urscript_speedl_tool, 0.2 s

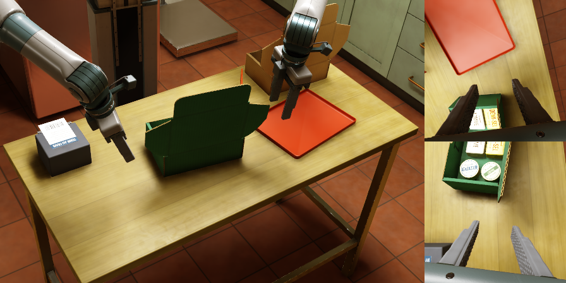R -165 989 1096, 25 94 25, 39 14 -91, 59. L 245 966 1267, -6 99 12, 40 13 -91, 62. Base. Camera 1148, 4 66 75, 100 -6 0

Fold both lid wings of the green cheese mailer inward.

speedl(in_tool([0.114, 0.001, 0.044, 0.00, 0.00, 0.02]), a=5) # right
rq_move(151) # right
speedl(in_tool([-0.123, 0.003, 0.004, 0.00, 0.00, 0.00]), a=5) # left
rq_move(151) # left
set_base([0.000, 0.000, 0.00])
